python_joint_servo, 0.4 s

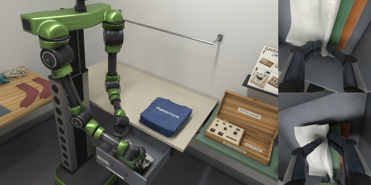R joints -12 12 61 56 -65 88, 518 -17 712, 2 22 -98, -13 -97 -22, 9, tips 0 -14 144, 12 12 146, -12 12 146. L joints -40 -7 91 21 -64 127, 337 -10 723, 0 21 -98, 7 -98 -21, 12, tips 0 12 144, 12 -16 146, -12 -18 146. Torso joints 668. Base. Camera 938 -852 1854, -42 73 -53, 84 54 8
right.servo_j([-0.202, 0.212, 1.061, 0.983, -1.133, 1.528])
right.gripper.move(0.009)
right.move_thumb(0.000, -0.014, 0.144)
right.move_index(0.012, 0.012, 0.146)
right.move_middle(-0.012, 0.012, 0.146)
left.servo_j([-0.694, -0.128, 1.584, 0.374, -1.122, 2.222])
left.gripper.move(0.012)
left.move_thumb(0.000, 0.012, 0.144)
left.move_index(0.012, -0.016, 0.146)
left.move_middle(-0.012, -0.018, 0.146)
torso.move(0.668)
base.move(0.000, 0.000, 0.000)

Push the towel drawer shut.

right.servo_j([-0.217, 0.199, 1.119, 0.866, -1.140, 1.611])
right.gripper.move(0.035)
right.move_thumb(0.000, -0.026, 0.146)
right.move_index(0.012, 0.025, 0.146)
right.move_middle(-0.012, 0.025, 0.147)
left.servo_j([-0.665, -0.149, 1.609, 0.470, -1.089, 2.159])
left.gripper.move(0.037)
left.move_thumb(0.000, 0.028, 0.145)
left.move_index(0.012, -0.027, 0.146)
left.move_middle(-0.012, -0.027, 0.146)
